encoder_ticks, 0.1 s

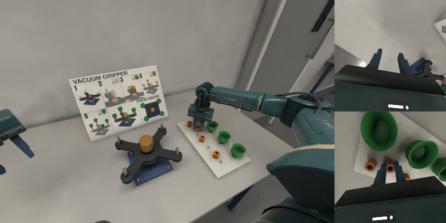R joints 71 61 -80 86 -98 83 76, 485 -382 29, -1 0 -100, -78 -63 0, 23. L joints 100 52 -88 106 -82 98 -96, 440 233 203, 0 0 -100, 50 -87 0, 44. Torso joints 357. Base. Camera 108 -36 499, 73 -33 -60, -42 -91 0
2856,2742,1133,3029,930,2989,2912,23,3182,2645,1050,3258,1120,3162,960,44,357,0,0,2048

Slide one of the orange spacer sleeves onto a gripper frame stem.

2881,2745,1145,3047,939,3025,2925,16,3182,2645,1050,3258,1120,3162,960,44,357,0,0,2048
